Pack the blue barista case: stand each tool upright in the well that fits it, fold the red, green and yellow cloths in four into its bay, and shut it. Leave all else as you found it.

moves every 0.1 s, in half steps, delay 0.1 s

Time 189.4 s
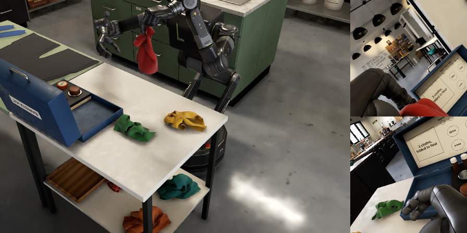C537 R428708652575536444440501420045t515517624i524577626m506577625r490540566l479539560e410727769 L471654604450581471571558540000t514465625i524451625m507449626r490457556l478458551e551694610

R538522469489496486500e512532479 L522496511
R521508485e507514490
R507502496 L505498504501500498500
hold
hold
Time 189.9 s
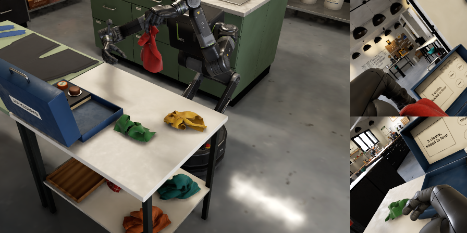C537 R435712646579526444442500419045t515517624i524577626m506577625r490540566l479539560e413734764 L474654606450582472572557540000t514465625i524451625m507449626r490457556l478458551e553694609

hold
hold
hold
R504496501
hold
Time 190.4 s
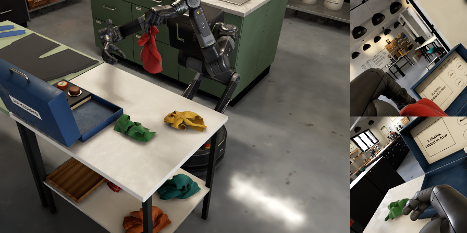C537 R434712646578526444442500419045t515517624i524577626m506577625r490540566l479539560e413734764 L474654606450582472572557540000t514465625i524451625m507449626r490457556l478458551e553694609

L502498501
hold
hold
hold
hold
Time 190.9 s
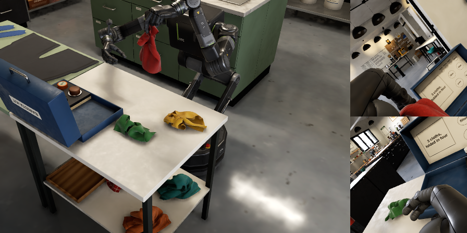C537 R435712646578526444442500419045t515517624i524577626m506577625r490540566l479539560e413734764 L474654606450582472572557540000t514465625i524451625m507449626r490457556l478458551e553694609

hold
hold
hold
hold
hold
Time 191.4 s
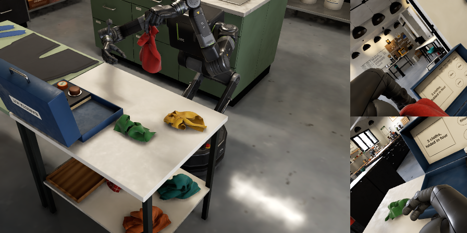C537 R435712646578526444442500419045t515517624i524577626m506577625r490540566l479539560e413734764 L474654606450582472572557540000t514465625i524451625m507449626r490457556l478458551e553694609

hold
hold
hold
hold
hold
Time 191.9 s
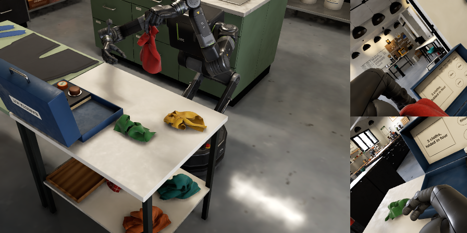C537 R435712646578526444442500419045t515517624i524577626m506577625r490540566l479539560e413734764 L474654606450582472572557540000t514465625i524451625m507449626r490457556l478458551e553694609

hold
hold
hold
hold
hold
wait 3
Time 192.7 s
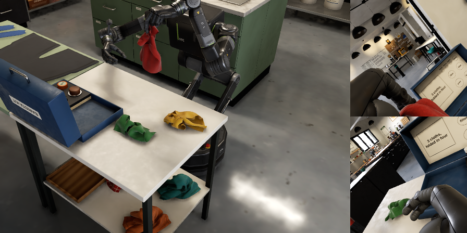C537 R435712646578526444442500419045t515517624i524577626m506577625r490540566l479539560e413734764 L474654606450582472572557540000t514465625i524451625m507449626r490457556l478458551e553694609

hold
hold
R510492493497500497500t500501500i500499500m500499500
R519486485494500492500t501507499i499496499m500497499l500500499
R530480475491500489500t500502500i500497500m500498500l501500500
R536476469489500486500t500505500i500497500m500498500
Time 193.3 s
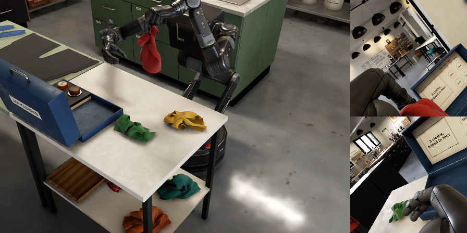C537 R437710644579522443442500419040t515520624i524575625m506575625r490540566l478539559e413735763 L474654606450582472572557540000t514465625i524451625m507449626r490457556l478458551e553694609

R542474464488500484500t500510499i500494499m500495499r500500498l500500498
R541472466489500482500t500499500i500501500m500499500r500500501l499500500
R533476472489500486500i500502500l500500501
R525482480493500490500t500493501m500502501
R513492491
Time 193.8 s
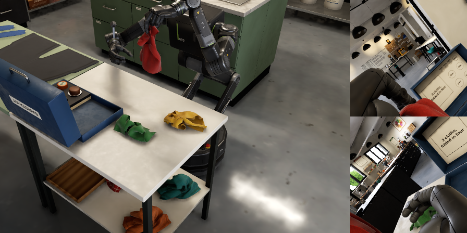C537 R446704636581506442442500419037t515521624i524574625m506573625r490540566l479539560e416741752 L474654605450582472572557540000t514465625i524451625m507449626r490457556l478458551e553694609

R507496498499502498500
hold
hold
hold
R505496504500504500500t500503500i500499500m500499500r500500499
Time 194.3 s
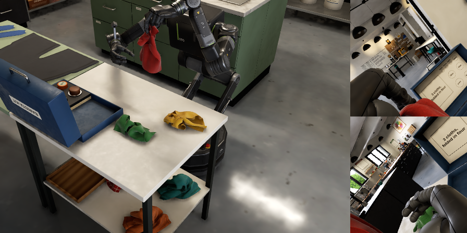C537 R447703635581504441441500419040t515519624i524574625m506574626r490540567l479539560e417742750 L474654606450582472572557540000t514465625i524451625m507449626r490457556l478458551e553694609

R511492505500510500500t500508499i500497500m500496499r500500498l500500498
R517488507499518502500t500503500i500499500m500499500r499500500l500500499
R522484509499524502500t500499500
R522482509500528500500m500501500r500500501l500500501
R522482509500528500500
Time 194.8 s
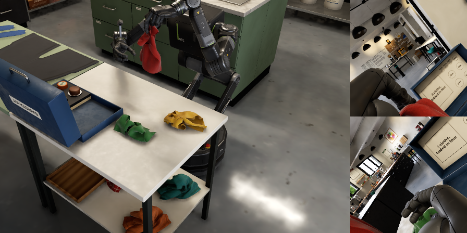C537 R450701636572504431431500428035t515523624i524573625m506572625r490540566l479539559e420746749 L474654606450582472572557540000t514465625i524451625m507449626r490457556l478458551e553694609

R522484509500528500500
R522484509500528500500
R522484509500528500500e537528452
R522482509499526502500e532520453
R519484506499522502500e529514458
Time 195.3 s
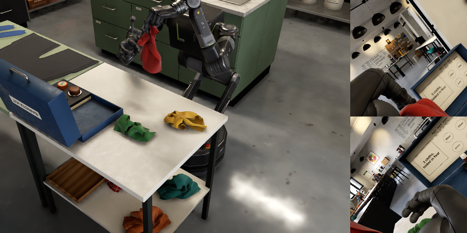C537 R454697637553504415415500447036t515521624i524573625m506572625r490540566l478539560e431755740 L474654605450582472572557540000t514465625i524451625m507449626r490457556l478458551e553694609

R513488504500516500500
R507494504500508500500
hold
hold
hold
hold
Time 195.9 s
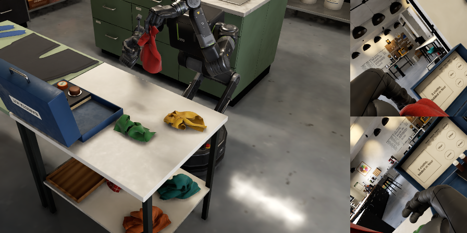C537 R456695638544504410410500456036t515521624i524573625m506572625r490540566l479539560e435758733 L474654605450582472572557540000t514465625i524451625m507449626r490457556l478458551e553694609

hold
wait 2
R507498490500502500500
R515498477
R519498470500502500500
R517498470500502500500
